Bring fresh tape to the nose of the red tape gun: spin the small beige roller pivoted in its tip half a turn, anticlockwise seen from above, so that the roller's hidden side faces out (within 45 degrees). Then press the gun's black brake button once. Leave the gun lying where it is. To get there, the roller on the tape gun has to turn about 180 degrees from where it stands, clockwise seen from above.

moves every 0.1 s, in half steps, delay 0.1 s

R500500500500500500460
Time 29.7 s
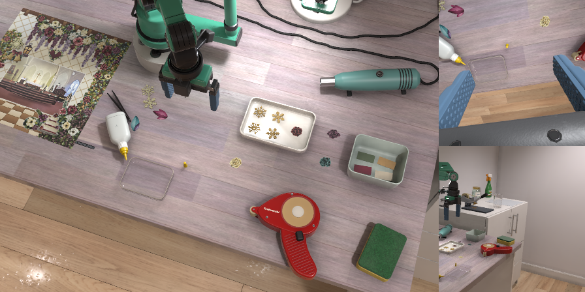C564 R477720380500600500595500467076

R506508490497484501460
R515522474495460502460
R526540457491432501460
R534552443487408499500
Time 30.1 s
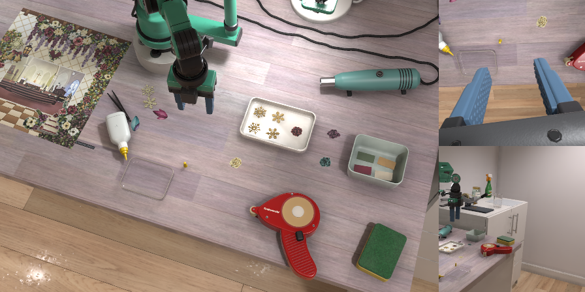C564 R479724376499600497599500488036

R539560436486394497500
R540562434485390494500
R539562436487388490500
R535562441489392489500
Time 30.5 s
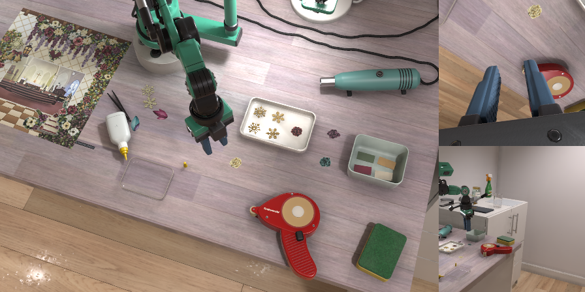C564 R489739360511599490571499571023

R534564443491392485500
R534566443493388484500
R529562449497394486500
R528562453499398487500
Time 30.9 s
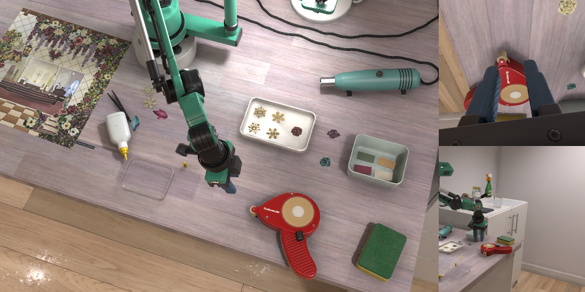C564 R496751349525597499507499600023

R522556462501412487500
R517546470502430490500
R512532481503452493500
R506514491502478496500
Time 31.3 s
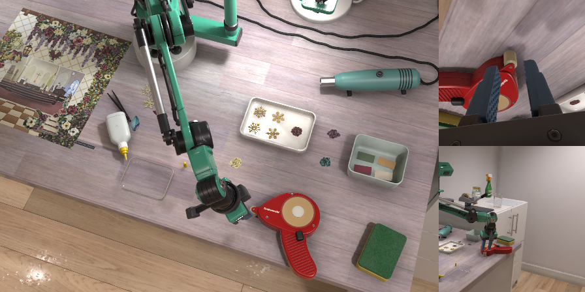C564 R500762342529594517449500586023

R501502498500494500500
R500500500
hold
R502504501
R504514502
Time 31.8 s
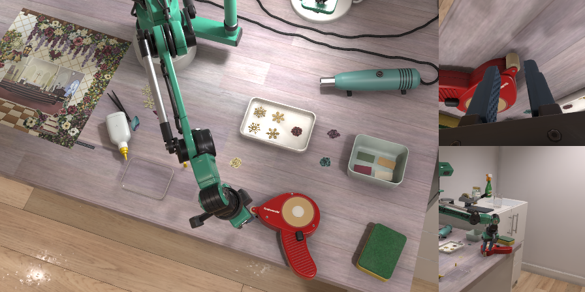C564 R501763341528594520444500583023

R507524505
R509530506
R509530506
R507520505
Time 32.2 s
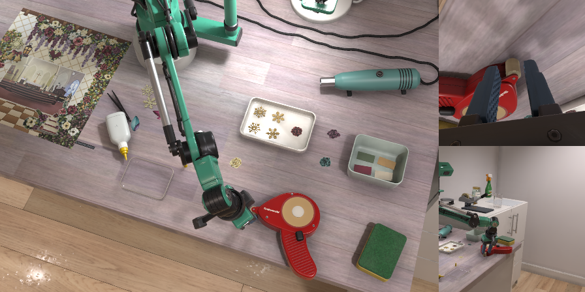C564 R502769342528594520444500583023

R503512503
hold
hold
R500500500500500500494
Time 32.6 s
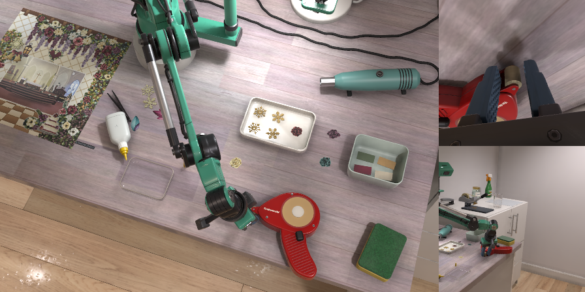C564 R503771343528594519444500583023

hold
hold
hold
R500500500500500500494
hold
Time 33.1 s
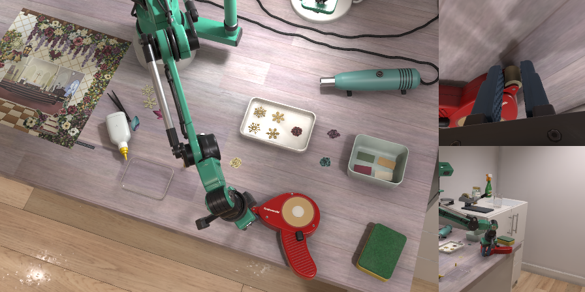C564 R503771343528594519444500583015

R500500500500502500500
R500500500500520500495
R499500502500544500495
R498500504500570500504
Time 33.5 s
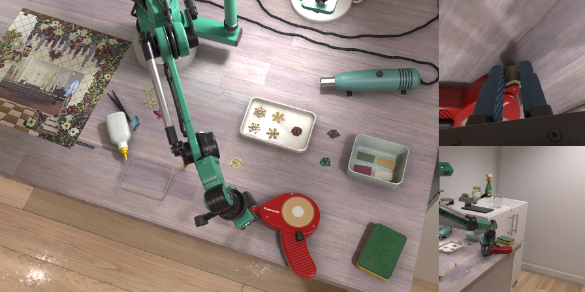C564 R503771343531594515458500591015

R500500506500590500500
R499500508500600500500
R501500509500602500500
R501500507499600502500
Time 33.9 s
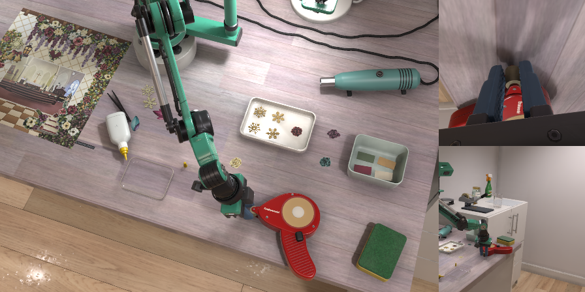C564 R503771344534594493520500598015

R504500506499600502500
R505500504500586500500
R503500503500568500514
R501500503500538500508
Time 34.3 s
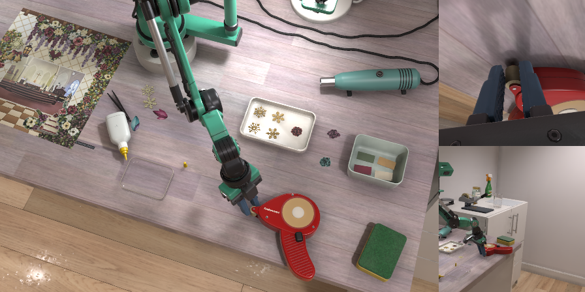C564 R503771346522594474577500564015

R500500500500516500500
hold
hold
hold
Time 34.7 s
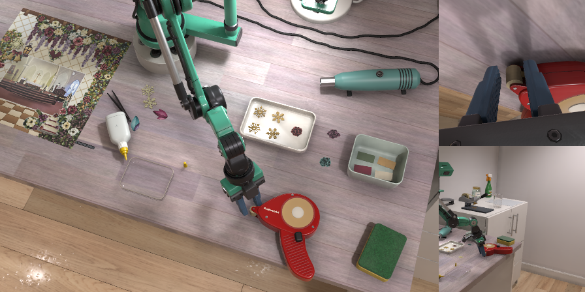C564 R503771346518594471584500554023

R500500500500498500500
R500500500500480500500
R499500497500458500500
R497500497500432500500
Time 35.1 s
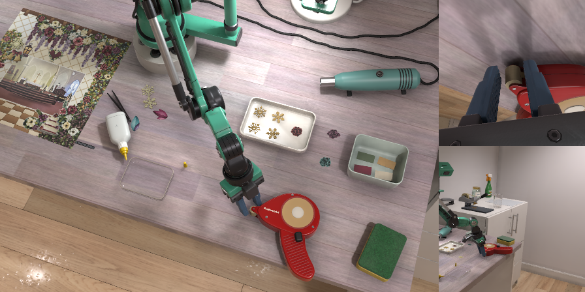C564 R503771346521594474578500563023

R495500496500412500500
R497500492501402498500
R497500492500398500500
R499500493500398500500
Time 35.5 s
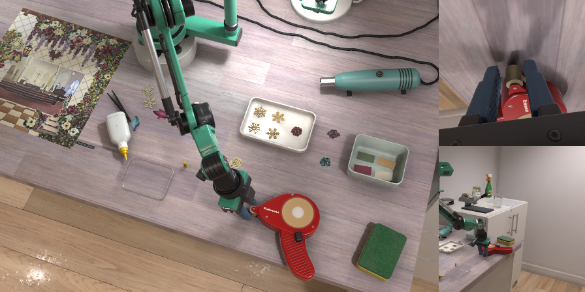C564 R503771344533594492523500597023

R501500492500398500500
R502500494500412500500
R502500496498434499500
R501500498498462499500
